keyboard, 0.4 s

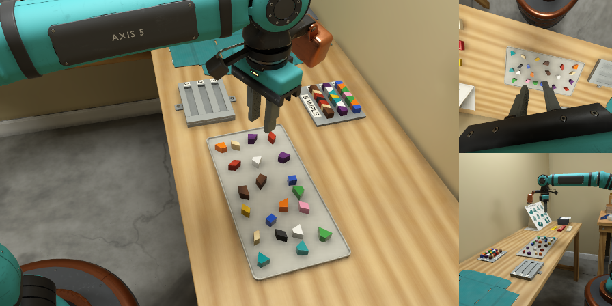R 54 474 529, 0 100 0, -65 0 76, 28. Camera 758, 0 73 69, 100 0 0

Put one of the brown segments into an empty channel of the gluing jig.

> d6 f71 w29 q6
